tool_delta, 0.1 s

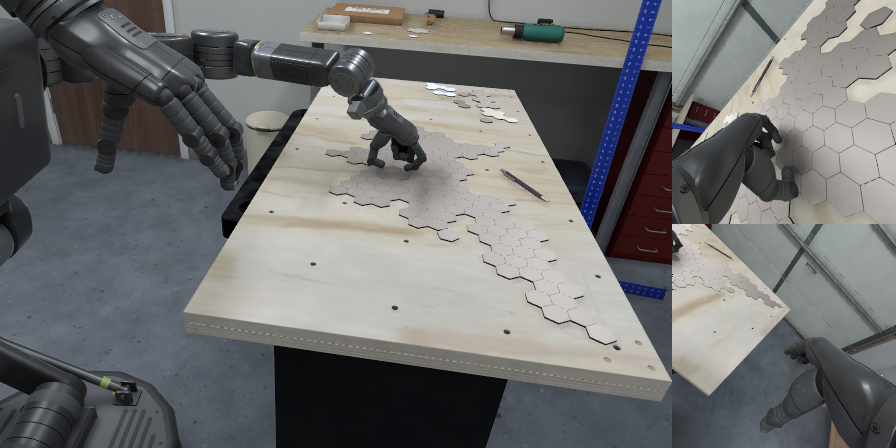R -145 203 426, 0 100 0, 100 0 0, 96, tips 15 -12 123, 21 106 124, 4 106 125, -13 107 122, -28 104 102. L 143 444 954, -1 99 13, -99 -2 10, 23, tips 16 -20 106, 17 -74 108, 6 -43 72, -10 -41 61, -22 -40 56. Camera 1308, 3 52 85, 100 -5 0

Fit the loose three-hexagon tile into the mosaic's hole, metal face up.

R500500500500500500500 L496503476500500500501t500500500i500500500m500499502r500502503l501501504
